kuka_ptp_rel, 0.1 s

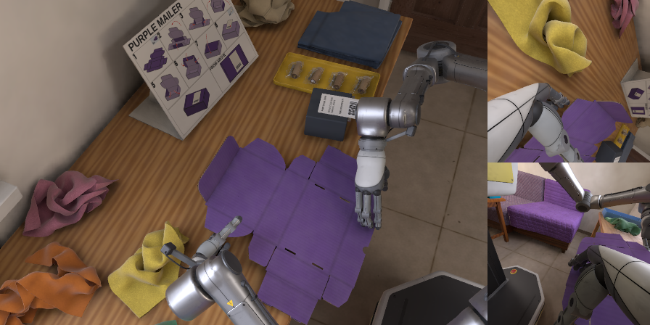R joints 46 48 -54 137 87 -68 4, 364 -34 782, -34 0 -94, 1 100 0, 104, tips 9 -10 133, 25 113 135, 6 113 135, -11 113 131. L joints 34 48 -12 94 99 -81 102, 661 233 861, -10 -99 -4, -37 0 93, 104, tips 9 10 133, 25 -109 136, 6 -112 135, -11 -113 132. Torso joints 586. Base. Camera 364 771 1832, 27 -58 -77, -91 -41 -1

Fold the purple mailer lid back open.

L: PTP_REL {A1 0.17, A2 -0.60, A3 -0.60, A4 0.83, A5 -0.78, A6 0.60, A7 1.05}
L: GRIP(103.6)
